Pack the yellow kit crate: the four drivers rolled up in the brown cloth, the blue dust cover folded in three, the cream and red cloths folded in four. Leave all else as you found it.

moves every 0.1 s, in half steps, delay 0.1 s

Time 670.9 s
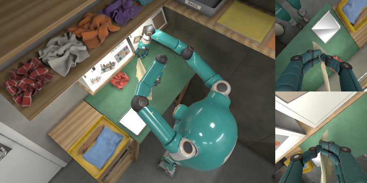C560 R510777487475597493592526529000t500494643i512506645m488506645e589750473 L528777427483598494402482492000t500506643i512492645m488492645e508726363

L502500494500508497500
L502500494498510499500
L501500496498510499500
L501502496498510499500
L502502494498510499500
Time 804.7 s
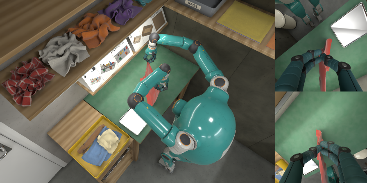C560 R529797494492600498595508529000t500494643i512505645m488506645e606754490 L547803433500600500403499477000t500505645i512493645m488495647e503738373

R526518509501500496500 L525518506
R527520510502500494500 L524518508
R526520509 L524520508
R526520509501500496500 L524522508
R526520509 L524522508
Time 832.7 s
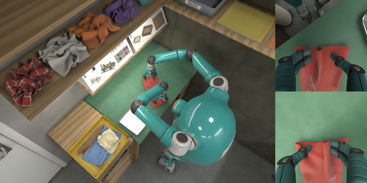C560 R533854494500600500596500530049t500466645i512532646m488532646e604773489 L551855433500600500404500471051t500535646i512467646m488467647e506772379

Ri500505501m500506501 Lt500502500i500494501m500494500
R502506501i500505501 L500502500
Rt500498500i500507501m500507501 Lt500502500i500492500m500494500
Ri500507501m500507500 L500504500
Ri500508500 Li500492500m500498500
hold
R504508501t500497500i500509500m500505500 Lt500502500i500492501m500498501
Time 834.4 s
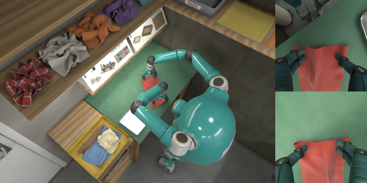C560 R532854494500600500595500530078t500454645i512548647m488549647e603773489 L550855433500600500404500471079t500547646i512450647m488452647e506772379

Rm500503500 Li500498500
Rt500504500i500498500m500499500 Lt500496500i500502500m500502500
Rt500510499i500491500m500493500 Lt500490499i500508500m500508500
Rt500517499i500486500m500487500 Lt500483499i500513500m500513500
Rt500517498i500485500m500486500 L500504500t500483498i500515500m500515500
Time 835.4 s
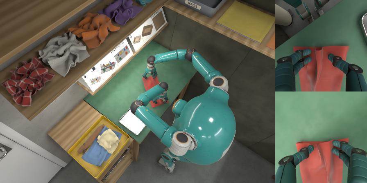C560 R533854494500600500596500529047t500472644i512537646m488535646e603773489 L551855433500600500404500471042t500526644i512466646m488468646e506772379

R498506499i500495500m500498500
Rt500499501 Lt500501501m500501501
Rt500498500i500496500
Rm500499500
Rt500499500
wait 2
Rt500499500 Lt500501500
Ri500497500 Li500502500
Rt500496500m500500501 Lt500504500i500501500m500499500
Rt500495501i500498501 Lt500505500m500498500
Lt500505500
Ri500497500
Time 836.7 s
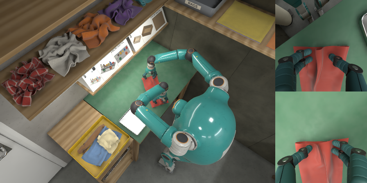C560 R533854494500600500596500530052t500467645i512537646m488535647e603773489 L551855433500600500404500471044t500530645i512467646m488470646e506772379

Rt500497500i500498500m500501500 Lt500503501i500500501m500497501
R498508499 Lt500503501i500499501m500496501
Rm500502500 Lm500495501
Rt500497500i500499500m500503500 Lt500504500i500497501m500493500
R498506499t500498500m500503500 Lm500493500
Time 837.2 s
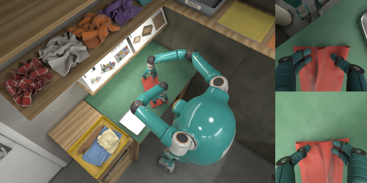C560 R533854494500600500596500530058t500463645i512538647m488536647e603773489 L551855433500600500404500471050t500534646i512466647m488467647e506772379

Ri500498500m500503500 Lt500504500
Rt500498500i500499500m500504500 Lt500502500i500496501m500495500
Rm500505500 Lt500502500i500494500m500495500
R500506500t500498500m500505500 Lm500495500
Rt500497500i500500501m500506500 Lt500503500i500491500m500494500
R500506500t500498500 Lt500502500
Li500491501m500496500
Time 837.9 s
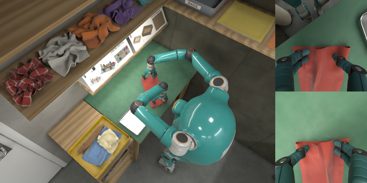C560 R532854494500600500596500530065t500459645i512540646m488541646e603773489 L550855433499600500404499471061t500539646i512463646m488459646e505772379

Rt500498500i500501500m500504500 Lt500502500i500491501m500496500
R500508500i500502500 Lt500503500i500491501
Rt500498500m500503500 Li500491500
Rt500498500i500503500m500504500 Lt500503500i500490500m500496500
Rt500498500i500503501 Lt500503500i500490500
R502506501t500497500i500505501m500505501 Lt500504500i500490500m500496500
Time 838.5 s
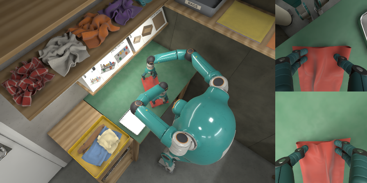C560 R532854494500600500596500530070t500457645i512542646m488545646e602773489 L550855433500600500404500471069t500543646i512457646m488455646e505772379

R502506501i500506501 Lt500503500i500491500
hold
Rt500498500i500507500m500503500 Lt500503500i500493500m500496500
Rt500498500i500507500
R503508502t500498500i500508500m500503500 Lt500503500
R503506502t500498500i500508500m500503500 L503502500
R504502501t500498500i500508500m500503500 L503500500m500498501
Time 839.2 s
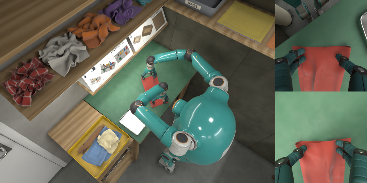C560 R531854494499600500595501530078t500453645i512546647m488548647e602773488 L550855433500600500404500471081t500548646i512449646m488451646e505772379

R504498501m500503500 L503494500i500497500
R503490502t500498500i500505500 L502488501t500501500i500499500
R502482501i500501500 L500480500t500498500i500501500m500501500
R500476500i500497500m500499500 L500476500t500491500i500508501m500507500
R500482500i500495500m500498500 L501482498t500501500i500501500m500499499
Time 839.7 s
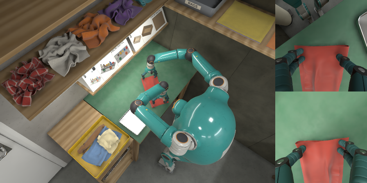C560 R532852494499600500595501530086t500450646i512554647m488551647e603771489 L551852433499600500404499471085t500549646i512446646m488449647e505770379

Lt500501500i500502500m500501500
R500502500500500500500 Lt500506500i500501500
Li500502500
hold
R501500498
R503500500500502500500t500499500 L497500500500502500500t500499500
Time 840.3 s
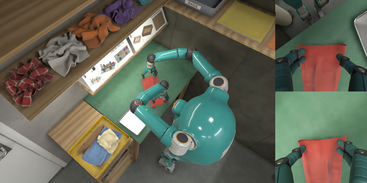C560 R532849494499600500596501530083t500450646i512549647m488550647e604770489 L551849433499600500404499471082t500550646i512450647m488451647e505769379

R510496500500508500500t500504500i500496500m500496500 L490496500500508500500t500494500i500503500m500503500
R520490500500516500500t500503500 L481490499500516500500t500497500
R531484498500524500500t500504500 L474484499498524499500t500496500i500503500m500503500
R536482494498530499500t500499500i500499500m500499500 L467482501500530497500t500503500i500501500m500500499
R536484491498534499500t500499500i500499500m500499500 L467482505501532498500t500501500i500501500m500501500
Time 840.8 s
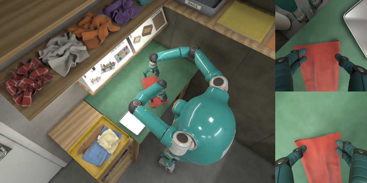C560 R537847494499600500599501516076t500453646i512546647m488546647e608768491 L546847433499600499401499485075t500546646i512453647m488453647e503767377

R534486487500534497500t500505500i500495500m500495500 L467484508500532500500t500495500i500506500m500505500
R533488485500532497500t500504500i500496500m500496500 L469488512500532500500t500497500i500505500
R532490483498532499500t500504500i500495500m500495500 L471490516500532500500t500496500i500505500m500505500
R526494481500532500500i500499500m500499500 L476494520500532500500i500502500m500502500
R522496479500532500500t500506500i500496500m500496500 L479496522500532500500t500494499i500505499m500504499
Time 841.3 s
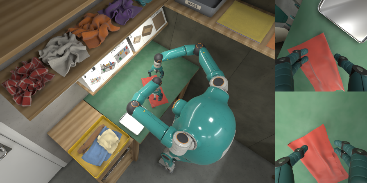C560 R546843490500600500599500484069t500456646i512542647m488542647e617764494 L537843436500600500401500515068t500544646i512458647m488458647e500765374

R524498478498532499500t500504500i500498500m500497500 L479496522500532500500t500497500i500503500m500502500
R522498476498534499500t500505500i500496500m500496500 L480496525500534500500t500495500i500504500m500505500
R521498474498534499500t500501500i500499500m500499500 L479498526500534500500t500499500i500501500m500501500
R518498471500532500500t500503500i500497500m500498500 L480498528500532500500t500497500i500502500m500502500
R517498473500532500500t500501500i500499500m500499500 L483498527500532500500t500499500i500501500
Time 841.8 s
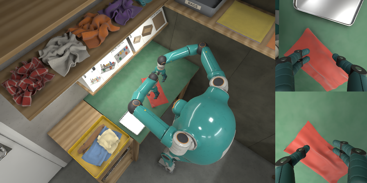C560 R552842483500600500589500454061t500461646i512539647m488539647e622763495 L532842443500600500411500545059t500539646i512462646m488462646e502765376

R515498476498532499500t500503500i500497500m500497500 L486498527500532500500t500496500i500503500m500503500
R512498477498532499500t500501500i500499500m500499500 L488500523500532500500t500499500i500501500m500501500
R508500479497532500500t500504499i500497499m500497499e504494501 L490500520501532498500t500497500i500502500m500502500
R506502482496532502500t500501500i500499500m500499500 L492502519501528498500t500492498i500506499m500506499
R506502485495532504500t500505499i500496499m500496499 L496504516502526497500t500499500i500501500m500501500
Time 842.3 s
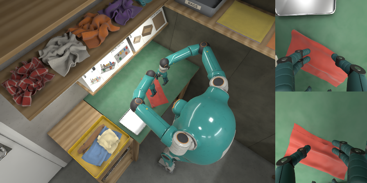C560 R555842476499600499571500430055t500464645i512536646m488536646e624762495 L528842449501600499428501570055t500536646i512464646m488464646e506766380

R507506483494532505500t500499500i500499500m500499500 L497506515502524497500t500494499i500505500m500505500
R504506484493532507500t500499500 L496506516502524497500t500502501i500501501m500501501
R502508484493532507500 L498508516501524496500
R502510484492530504500 L498510516501524496500t500501500i500501500m500501500
R501512486492530504500 L498512516501524496500
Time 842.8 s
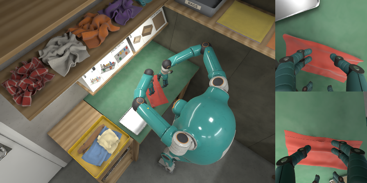C560 R556843472493600494547498412054t500464645i512535646m488535646e628763496 L528844454505600500446503584048t500533645i512468647m488468647e508768382

R501514486494532505500 L501514516501524496500t500499500
R499514484494532505500 L504514515501524496500t500495499i500504499m500504499
R498514486494530505500 L505514514502524497500t500500501i500501500m500501500
R495512489494522505500 L503512510502518497500t500494499i500505499m500505499
R497508493496516502500 L503508507501512498500t500501501i500500501m500500501
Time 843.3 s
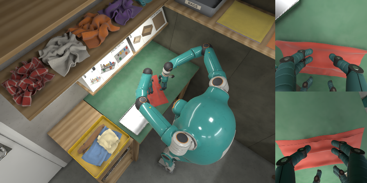C560 R556847468486599491520494402054t500464645i512535646m488535646e630766496 L528847457509600499467504594043t500530645i512470646m488470646e513772386

R500504497499508502500 L500502503501506498500t500501500
hold
Li500499500
hold
L500502500
R500504500 L500506500
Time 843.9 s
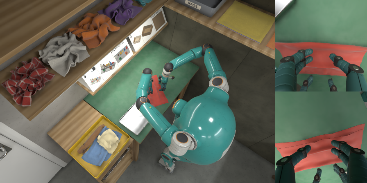C560 R555848467485598491515493401054t500464645i512535646m488535646e631767496 L528848458510600499471504595044t500531645i512470647m488470647e514773386

R502508501 L500510500
R503514502 L498514499
R502516504 L498516499
R503518502 L498516499499500502500
R503516502502498501500 L500516500
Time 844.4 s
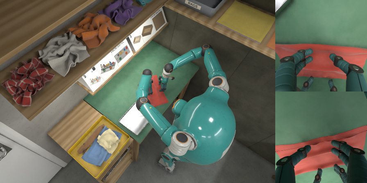C560 R556851468485598491515493401054t500464645i512535646m488535646e631769496 L528851458510600499470504595044t500531645i512470647m488470647e514775386

R503514502 L500512500
R502510501e496498499 L498508499
L498504499
hold
hold
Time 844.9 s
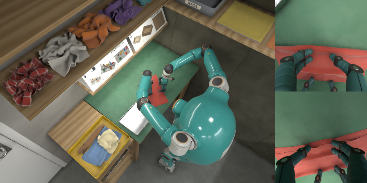C560 R556853468484598491516494402054t500464645i512535646m488535646e631769496 L528853458509600499470504595044t500531645i512470647m488470647e516776387

hold
R500502500 L500502500
R500504500 L500504500
R498506499 L500506500
R498506499 L500506500
R500506500
R500506500 L500504500
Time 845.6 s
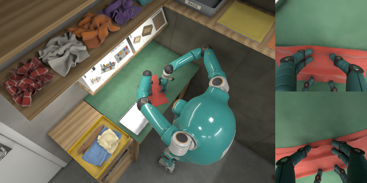C560 R556854468484598492516494401054t500464645i512535646m488535646e631770496 L528854458509600499470504595044t500531645i512470647m488470647e516777387

hold
Rt500500501i500499500m500499500 L500504500t500499500i500501500m500502500
Rt500506500i500495500m500495500 Lt500494499i500505499m500506499
R500506497498500499500t500511499i500491499m500491499 L500504500500500500500t500489498i500509498m500509498
R500506497t500514497i500490498m500490498 Lt500487497i500511498m500510497
R501504496t500515497i500490498m500490498 Lt500488497i500510498m500509498
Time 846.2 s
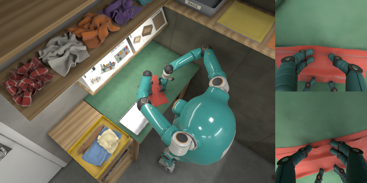C560 R556854469484598493516495401045t500467645i512529646m488529646e631770496 L528855458509600499470503595033t500525644i512475646m488476646e516777387

Rt500511498m500494499 L500502500t500493499
Rt500504500i500497500m500497500 Lt500498501i500505500m500503501
R500502500t500499501i500501501m500501501 Lt500501502i500502501m500500501
R500504500t500494502i500504502m500505502 L500502500t500503502
Rt500491502i500506502m500506502 Lm500499501
Rt500490502i500506501m500505501
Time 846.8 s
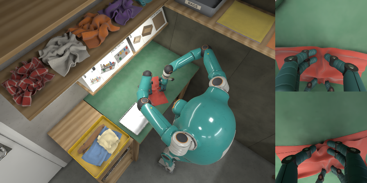C560 R556855468484598492516494401028t500478643i512524645m488524645e630770496 L528855458509600499470504595019t500518644i512481645m488483645e516777387

Rt500490502i500506501
Rt500490503i500506501 L500506503i500500501
R499506504t500489503i500505501m500501500
Rt500496502i500501500m500499500 L499504502t500503501
Rt500502500i500495499m500496499 Lt500504501i500499500m500498500
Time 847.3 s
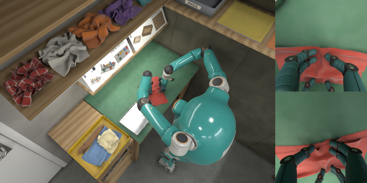C560 R556854467484598491516494402038t500475644i512530647m488529647e630770496 L528855458509600499470503595020t500518644i512481646m488482646e516777387

R499506504t500506499i500491498m500493498 L500504503t500505502i500497501m500497501
R499504504t500507498i500490498m500492498 Lt500505502i500496501m500496501
Rt500505499i500493499m500495499 Lt500506501
Rt500502500i500497500m500498500 L500504500t500507502i500496501m500498500
Rt500499501i500499501m500500501 L500502500t500507502i500496501
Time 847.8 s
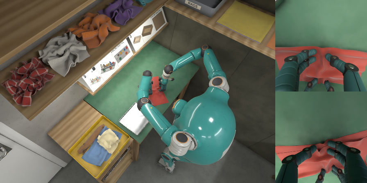C560 R556855468485598491516494401025t500480643i512523645m488521645e630770496 L528855458509600499470503595023t500519644i512480646m488478647e516777387

R499504502t500498502m500501501 Lt500507502i500496501
Rt500497502i500500501m500501501 L500504500i500496501
Lt500506501
Lt500501500i500499500m500501500
Rt500496501m500501500 Lt500494499i500505499m500505499
Rt500494502i500502501m500502501 Lt500489497i500509498m500509498
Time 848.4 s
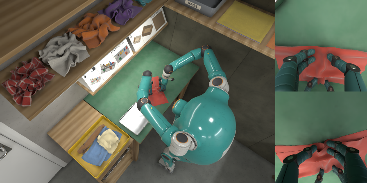C560 R556854468485598491516494401025t500480644i512522646m488522646e630770496 L528855458509600499471503596029t500524645i512476647m488478647e516777386

Rm500503501 Lt500487496i500511497m500510497
R500504503t500493502i500503501
Rt500492502 Lt500497499i500505499m500503499
Rt500491502i500504501 L499502502t500501502i500500501m500500501
Rt500490502 L502504501t500504503m500498502
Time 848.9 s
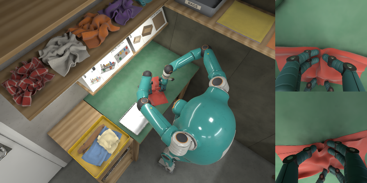C560 R556854468485598491516494402028t500479644i512523646m488525647e630770496 L528855458509600499470503595007t500512642i512486644m488488644e516777387

Rt500490502i500504501 Li500498501
Rt500490502 L500506500
Rt500497501i500499500m500499500 Li500498501
Rt500504500i500495499m500495499 Lt500504502i500497502m500498501
Rt500510498i500491498m500491498 Lt500506502i500496502m500496501
Rt500512497i500489497m500490497 L502504501t500508502i500495502m500495501
R500506500 Lt500508502i500494502
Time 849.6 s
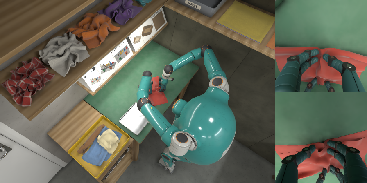C560 R556854468484598492516494401028t500478645i512523646m488521646e630770496 L528855458509600499470503595010t500513643i512486645m488485646e516777387

Rt500504499i500494499m500497499 Lt500508502i500494502m500496500
Rt500499501i500497500m500500501 L500504500t500508502i500493502m500496500
R499504504t500496502i500498501m500502502 Lt500508502i500493502m500497500
Rt500496502i500499501 Lt500507502i500493502m500499500
Ri500499501 Lt500506502m500501500
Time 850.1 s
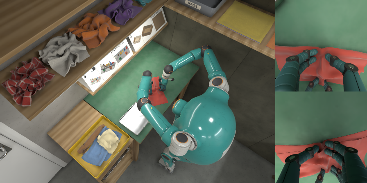C560 R556855467485598491516493402016t500485643i512519645m488516646e630770496 L528855458509600499471503596022t500520645i512482646m488479646e516777387

Lt500503501i500498501m500501500
Rt500496501i500500501m500501500 Lt500496499i500503499m500504499
Rt500495502i500502501m500503501 L500504500t500491497i500507498m500507498
Rt500494502m500504501 Lt500488496i500510497m500509497
Rt500496502i500500501m500501500 Lt500490497m500508498
Rt500495502i500500501 L499504502t500493498i500507498m500506498
R500504503t500494503m500499500 Lt500495499i500505499m500504499
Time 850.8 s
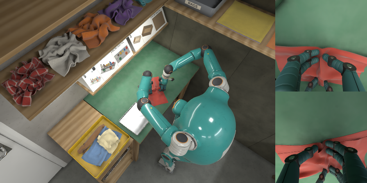C560 R556854467485598491516493402019t500484644i512519646m488520647e630770496 L528855458509600499470503595005t500511642i512489644m488488644e516777387

L500504500t500497500i500503500m500503500
Rt500493502i500501501 Lt500500501i500501501m500500501
Rt500493502i500501501 Lt500502501i500500501m500499501
Rt500492502 L500506500t500503502m500498502
Lt500503502i500499501m500498501
Rt500498501i500499500m500499500 Lt500503502m500498501
R499506504t500505499i500496499m500495499 Lt500504502i500497502m500498501
Rt500510496i500492497m500491497 L499504502t500505502i500496502m500497501
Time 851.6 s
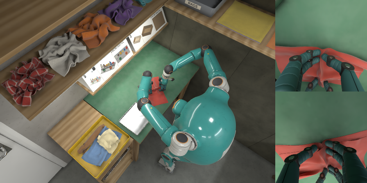C560 R556854467484598491516494402020t500481645i512518647m488519647e630770496 L528855457509600499470503595002t500509643i512491644m488489645e516777387

Rt500512496i500490497m500490497 Lt500506502i500495502
Rt500508497m500494498 Lt500506503
Rt500502500i500495499m500498500 Lt500506503i500494503
Rt500498502m500501501 L500506500t500507503i500494503
Rt500497502i500500501m500502501 Li500494503
